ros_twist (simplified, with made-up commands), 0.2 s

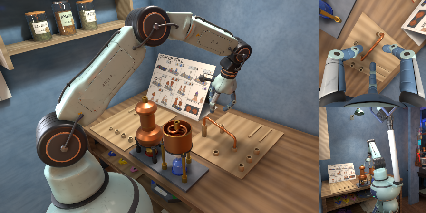R -131 -585 982, 26 4 -97, 9 -100 -1, 54, tips 0 -35 147, 30 18 147, -30 18 147. Base. Camera -579 149 1472, 64 -59 -49, -71 -70 -8

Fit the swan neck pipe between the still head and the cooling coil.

twist: {linear: {x: -0.043, y: -0.047, z: -0.173}, angular: {x: 0.12, y: -0.07, z: -0.40}}
gripper: {position: 0.054}
thumb: {thumb_x: 0.000, thumb_y: 0.000, thumb_z: 0.000}
index: {index_x: 0.000, index_y: 0.000, index_z: 0.000}
middle: {middle_x: 0.000, middle_y: 0.000, middle_z: 0.000}
cmd_vel: {linear: {x: 0.000, y: 0.000}, angular: {z: 0.00}}
